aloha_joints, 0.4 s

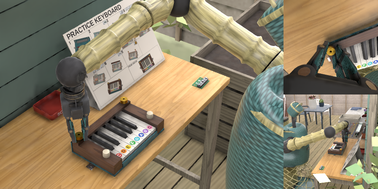R joints 112 1 82 92 -67 -82 -53, 603 281 84, -1 0 -100, -63 -78 1, 23. Torso joints 429. Camera -189 1017 1049, 47 -64 -61, -80 -59 0
[1.960, 0.018, 1.427, 1.609, -1.177, -1.433, -0.930, 0.21, 0.429]

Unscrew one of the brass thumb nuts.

[1.885, 0.028, 1.507, 1.607, -1.248, -1.508, -1.750, 0.00, 0.430]
